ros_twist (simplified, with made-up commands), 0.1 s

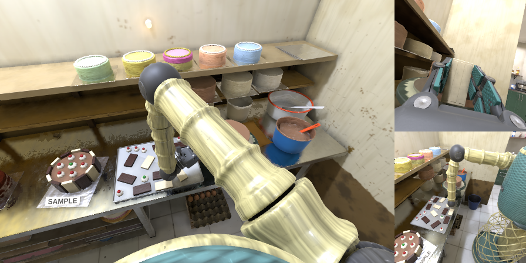R 651 -255 1027, 16 -90 40, -98 -18 -1, 46. Base. Camera 128 -27 1641, 69 -24 -69, -32 -95 0

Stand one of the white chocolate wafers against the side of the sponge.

twist: {linear: {x: 0.002, y: -0.024, z: -0.015}, angular: {x: -0.04, y: -0.01, z: -0.02}}
gripper: {position: 0.040}
cmd_vel: {linear: {x: 0.000, y: 0.000}, angular: {z: 0.00}}
